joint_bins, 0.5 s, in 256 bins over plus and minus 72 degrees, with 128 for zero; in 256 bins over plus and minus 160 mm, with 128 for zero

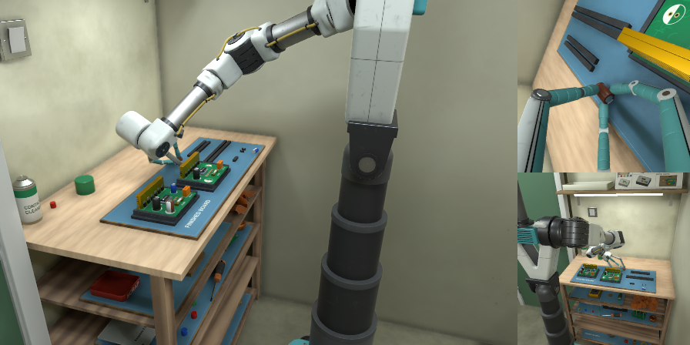R joints 66 18 -111 70 51 -103 -26, 597 -307 25, 1 -79 -61, 0 61 -79, 19, tips 0 -14 200, 15 9 198, -15 8 198. Torso joints 480. Base. Camera 17 828 567, 23 -88 -42, -96 -27 3

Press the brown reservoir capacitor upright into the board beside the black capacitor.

130 130 129 133 128 125 128 4 128 125 128 128 128 128 128 128 128 128 128 128 128
